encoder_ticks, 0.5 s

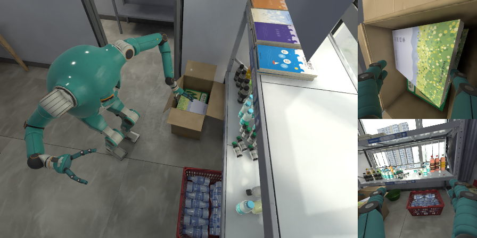R joints -12 15 55 138 120 -52 31, 330 -387 768, 91 41 -7, 40 -91 -8, 126, tips 0 -75 146, 12 74 147, -12 74 147. L joints 39 86 -56 111 6 -40 99, 437 443 433, 52 13 -84, -83 -15 -54, 126, tips 0 76 144, 12 -71 147, -12 -72 147. Torso joints 232. Base. Camera 827 -456 1592, -25 51 -83, 89 46 2
1914,2215,2678,3613,3411,1460,2402,126,0,-75,146,12,74,147,-12,74,147,2489,3031,1414,3312,2114,1589,3171,126,0,76,144,12,-71,147,-12,-72,147,232,0,0,2048

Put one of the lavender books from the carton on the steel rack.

1914,2218,2676,3614,3407,1463,2405,126,0,-75,146,12,74,147,-12,74,147,2309,3045,1560,3405,1730,1465,3412,91,0,37,150,12,-71,147,-12,-71,147,232,0,0,2048
